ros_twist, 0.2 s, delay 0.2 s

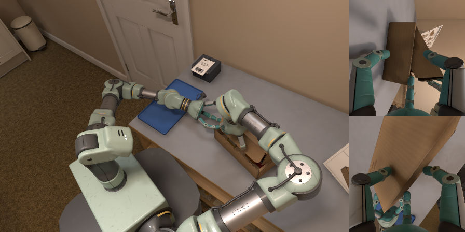R 486 -33 142, 25 -1 -97, -97 2 -25, 75, tips 0 -44 146, 40 24 147, -39 23 146. L 516 105 72, 47 -85 -23, 54 7 84, 82, tips 0 48 146, 42 -25 147, -47 -14 146. Base. Camera 62 -367 978, 27 55 -79, 79 -59 -14

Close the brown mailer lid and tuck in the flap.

right_twist: {linear: {x: -0.017, y: 0.003, z: -0.053}, angular: {x: 0.01, y: -0.34, z: 0.01}}
right_gripper: {position: 0.073}
right_thumb: {thumb_x: 0.000, thumb_y: -0.006, thumb_z: 0.002}
right_index: {index_x: 0.000, index_y: 0.000, index_z: 0.000}
right_middle: {middle_x: 0.000, middle_y: 0.000, middle_z: 0.000}
left_twist: {linear: {x: -0.002, y: 0.000, z: 0.001}, angular: {x: 0.00, y: 0.00, z: 0.00}}
left_gripper: {position: 0.082}
left_thumb: {thumb_x: 0.000, thumb_y: 0.000, thumb_z: 0.000}
left_index: {index_x: 0.000, index_y: 0.000, index_z: 0.000}
left_middle: {middle_x: 0.005, middle_y: -0.014, middle_z: 0.001}
cmd_vel: {linear: {x: 0.000, y: 0.000}, angular: {z: 0.00}}
